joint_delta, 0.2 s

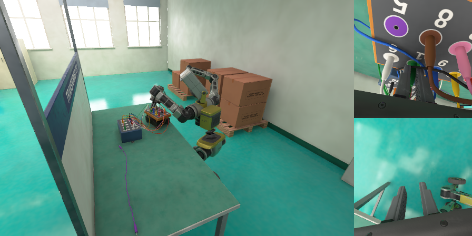R joints 139 47 -117 83 108 -109 -76, 450 -337 262, 5 -20 -98, -97 -26 0, 24. L joints 129 21 -126 90 107 -101 143, 462 218 151, 0 57 -82, -100 0 0, 10. Torso joints 269. Base. Camera -777 1205 858, 60 -66 -46, -73 -68 2

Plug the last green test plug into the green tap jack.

R499501500501500501501500 L500500500499499499499514 B500500500
